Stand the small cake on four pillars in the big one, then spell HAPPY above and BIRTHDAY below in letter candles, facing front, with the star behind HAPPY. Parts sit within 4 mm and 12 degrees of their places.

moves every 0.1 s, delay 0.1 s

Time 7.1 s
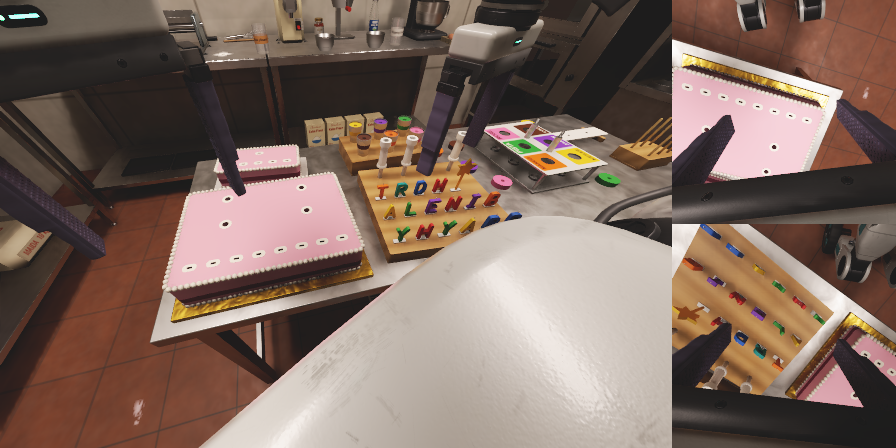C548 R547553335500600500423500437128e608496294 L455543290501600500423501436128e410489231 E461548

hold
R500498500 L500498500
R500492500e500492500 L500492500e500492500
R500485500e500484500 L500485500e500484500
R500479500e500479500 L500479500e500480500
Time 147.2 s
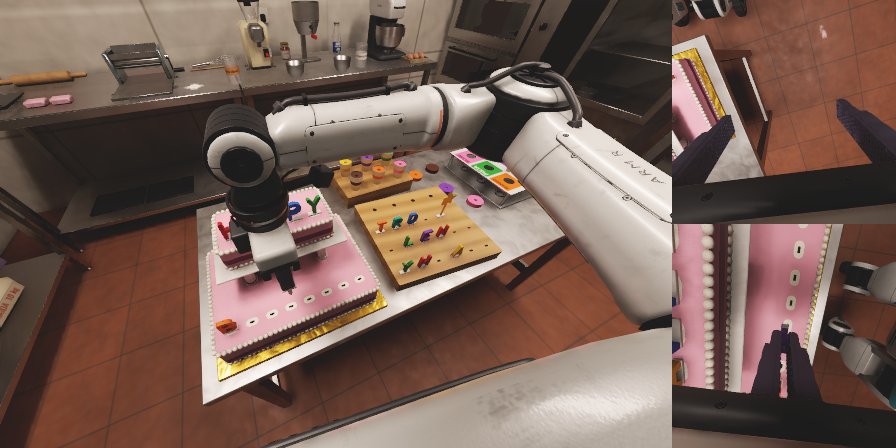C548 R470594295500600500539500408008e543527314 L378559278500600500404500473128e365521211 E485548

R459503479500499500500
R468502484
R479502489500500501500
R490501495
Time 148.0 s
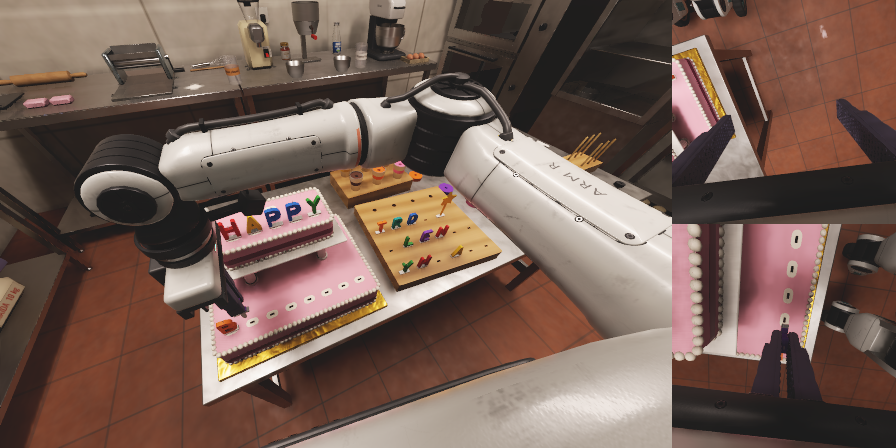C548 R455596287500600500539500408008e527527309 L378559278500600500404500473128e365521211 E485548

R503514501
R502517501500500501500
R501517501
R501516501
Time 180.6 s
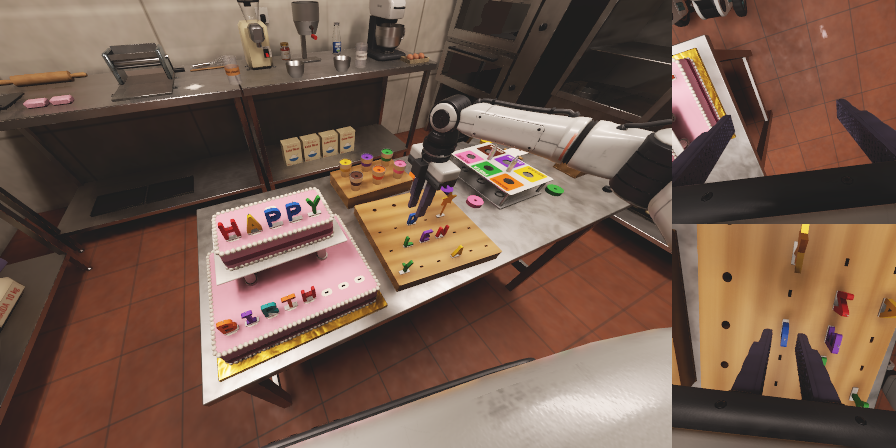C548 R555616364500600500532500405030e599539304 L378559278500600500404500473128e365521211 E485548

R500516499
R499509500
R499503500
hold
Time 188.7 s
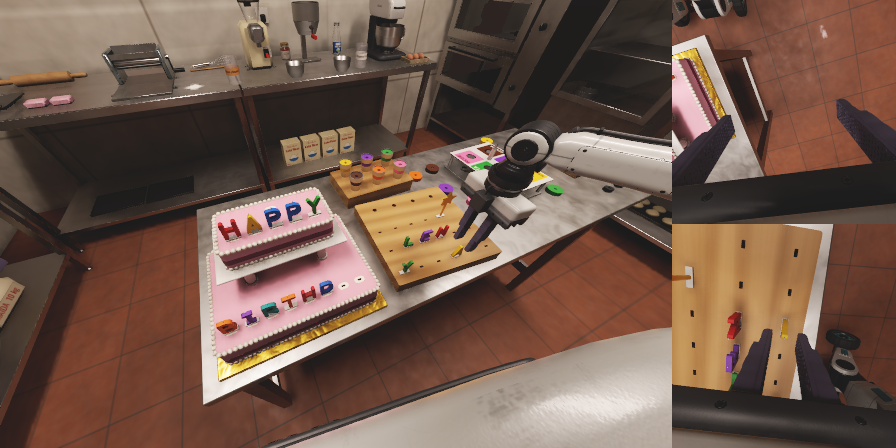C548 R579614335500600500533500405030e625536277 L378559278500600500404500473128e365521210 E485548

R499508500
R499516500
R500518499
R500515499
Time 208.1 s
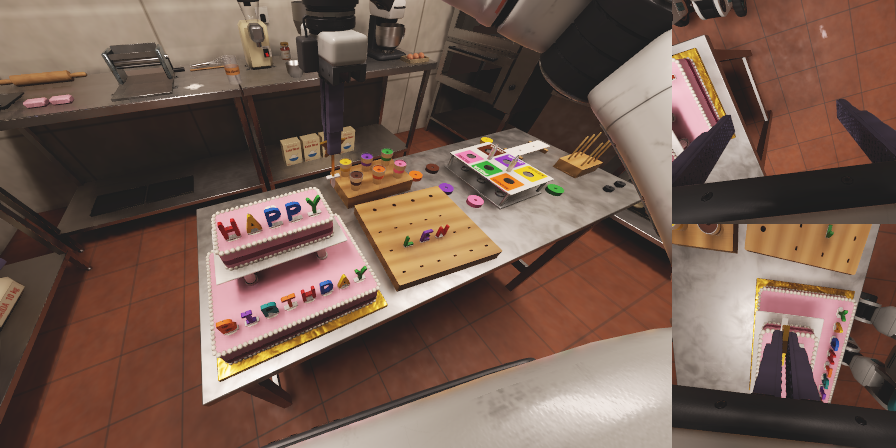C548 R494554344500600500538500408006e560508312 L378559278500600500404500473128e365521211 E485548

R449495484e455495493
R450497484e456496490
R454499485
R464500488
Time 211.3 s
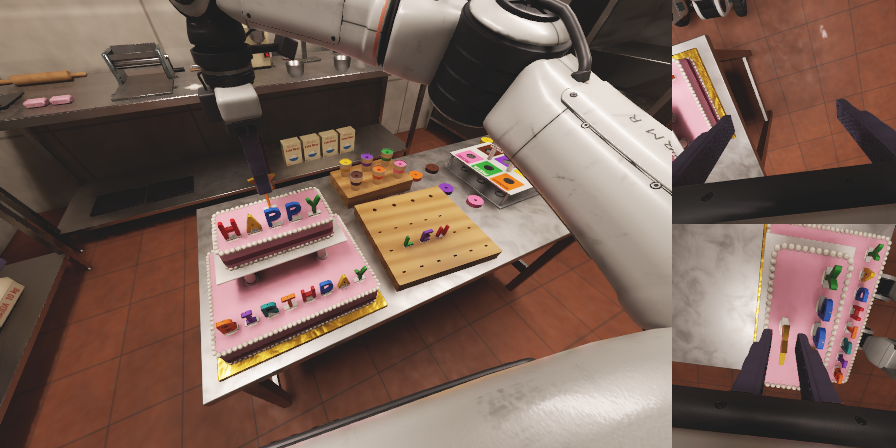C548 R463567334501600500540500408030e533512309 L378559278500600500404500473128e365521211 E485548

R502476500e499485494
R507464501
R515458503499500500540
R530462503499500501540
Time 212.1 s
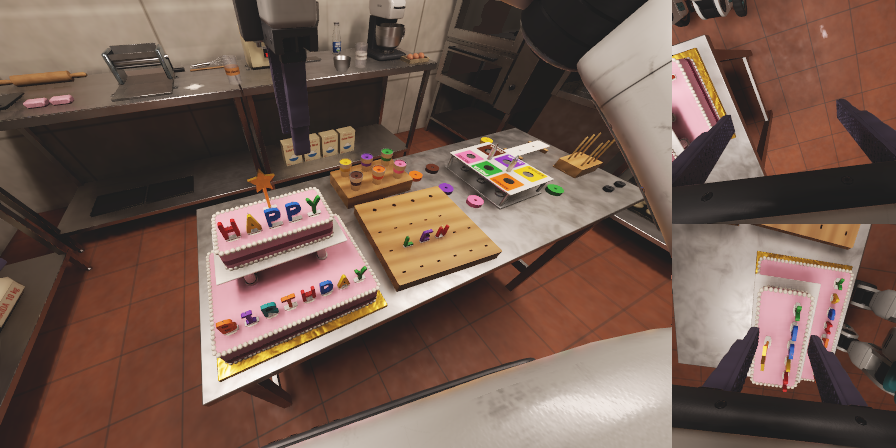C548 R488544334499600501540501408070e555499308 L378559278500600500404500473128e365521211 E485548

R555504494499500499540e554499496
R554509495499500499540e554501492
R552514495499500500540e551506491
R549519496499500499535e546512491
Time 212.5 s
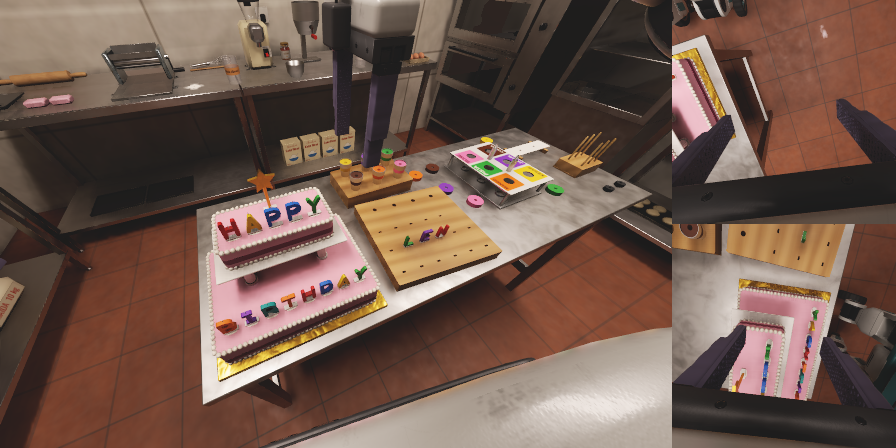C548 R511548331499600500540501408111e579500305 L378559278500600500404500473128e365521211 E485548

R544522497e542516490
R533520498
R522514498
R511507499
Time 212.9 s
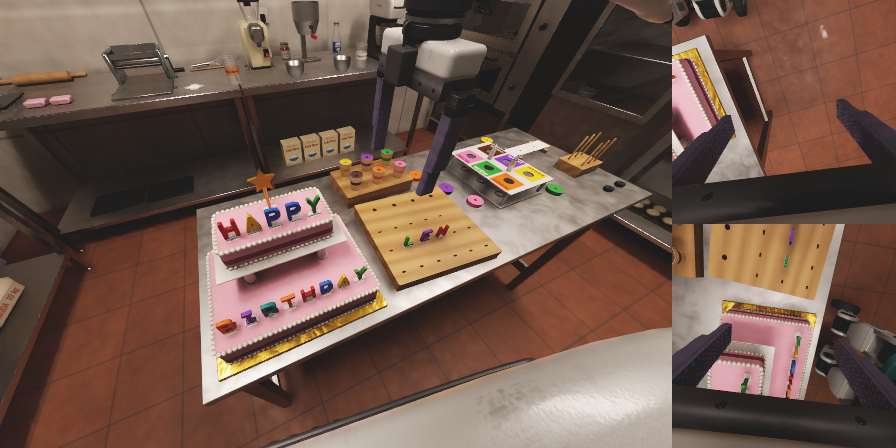C548 R526556330500600500540500408128e594506301 L378559278500600500404500473128e365521211 E485548

R503502500500500500500
hold
R500500500
hold
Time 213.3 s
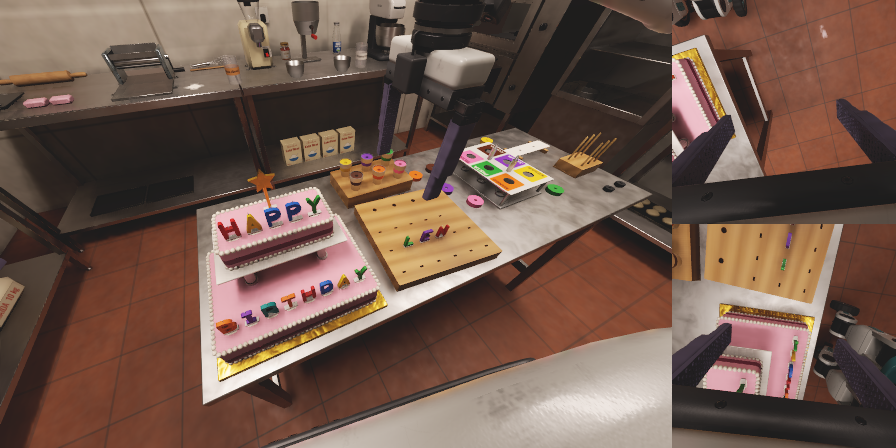C548 R527557330500600500540500408128e595507301 L378559278500600500404500473128e365521211 E485548

hold
hold
hold
hold
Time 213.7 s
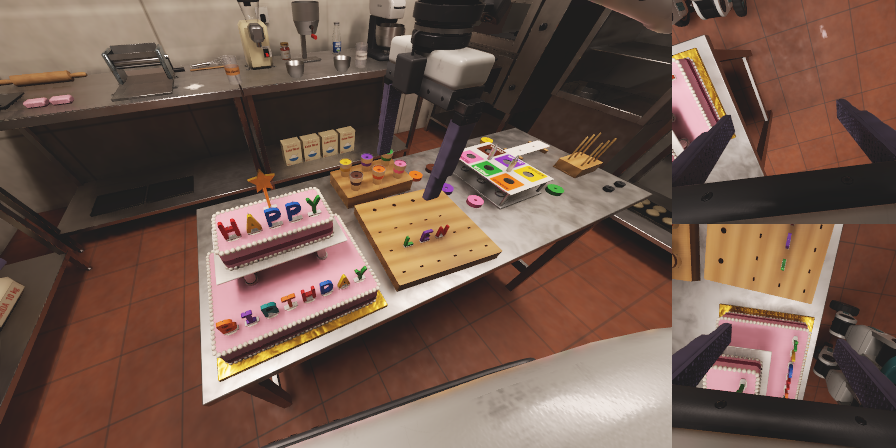C548 R527557330500600500540500408128e595507301 L378559278500600500404500473128e365521211 E485548

hold
hold
hold
hold
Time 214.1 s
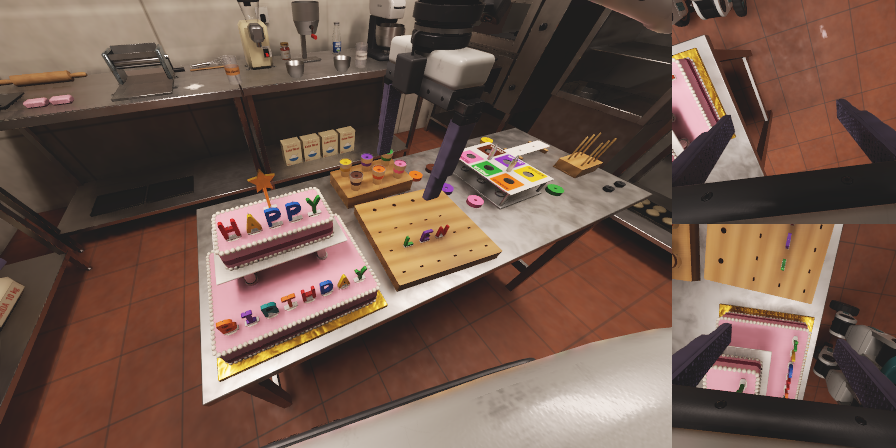C548 R527557330500600500540500408128e595507301 L378559278500600500404500473128e365521211 E485548

done
